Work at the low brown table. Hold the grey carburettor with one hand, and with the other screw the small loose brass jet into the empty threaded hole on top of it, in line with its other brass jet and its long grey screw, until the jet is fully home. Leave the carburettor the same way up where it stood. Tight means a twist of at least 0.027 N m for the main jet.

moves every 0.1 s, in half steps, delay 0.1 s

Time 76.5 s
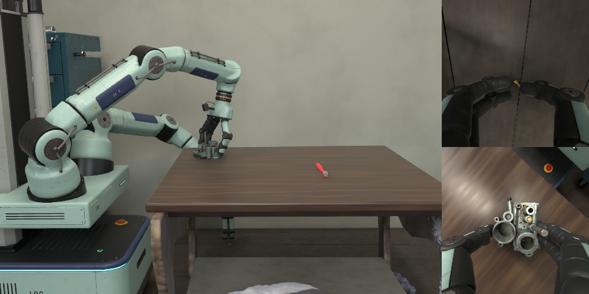C510 R494581704477596486447499585078t500450677i515547678m485553678e443501654 L505703797500600500490500599014t500519658i515482660m485482660e438575798

R503502497495546510500 L500502500
R503502497496546512500
R502502495496546512500 L500502500
R504502494497548514500 L500502500
R502502495497546514500 L500504500
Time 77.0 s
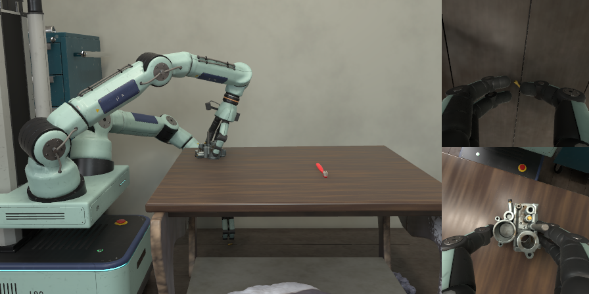C510 R494581703464593496486499599077t500451677i515546678m485554678e448507653 L505704797500600500490500599014t500519658i515482660m485482660e438575798

R502502493499546515500
R502502493501546514500 L500502500
R503502492501546514500 L500502500
R500502494504546516500
R500502494507546517500e503476463 L499502498
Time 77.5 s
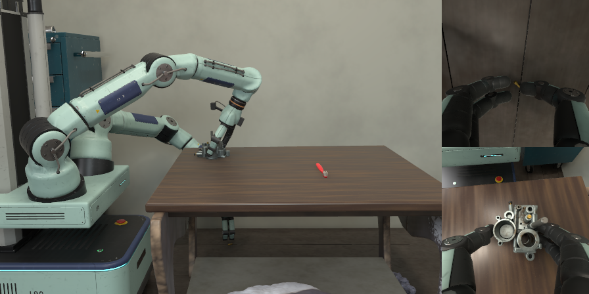C510 R494582702453587513527500596077t500451677i515546678m485554678e452508647 L505704797500600500490500599014t500519658i515482660m485482660e439576797

R501502491507546517500 L499502498
R499502492508546516500 L500504500
R499502492510546513500
R499502492511546513500 L500502500
R497502493514546514500 L500502500
